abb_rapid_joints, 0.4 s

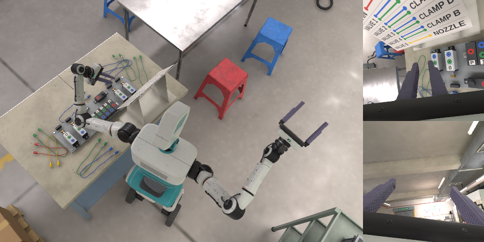R joints 38 144 -18 104 -16 -25 -14, 382 -535 861, 74 -25 63, -13 -96 -23, 128. L joints -24 68 71 89 104 -108 64, 340 552 300, 51 -45 -73, -77 14 -63, 22. Torso joints 389. Base. Camera -487 -209 1995, 43 12 -90, 47 -87 10
T_ROB_R: MoveAbsJ [38.4,144.0,-17.5,103.8,-15.9,-24.7,-13.8], vmax, fine, tool0;
T_ROB_R: g_MoveTo 128.0;
T_ROB_L: MoveAbsJ [-24.1,67.8,71.1,88.7,104.2,-108.4,64.4], vmax, fine, tool0;
T_ROB_L: g_MoveTo 22.2;
Set_torso [388.8];
Set_base [0.0,0.0,0.0];

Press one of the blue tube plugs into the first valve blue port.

T_ROB_R: MoveAbsJ [38.3,144.1,-17.5,103.7,-15.7,-24.7,-13.8], vmax, fine, tool0;
T_ROB_L: MoveAbsJ [-38.3,63.6,78.9,70.3,105.1,-105.5,56.4], vmax, fine, tool0;
Set_base [-0.2,0.0,0.0];
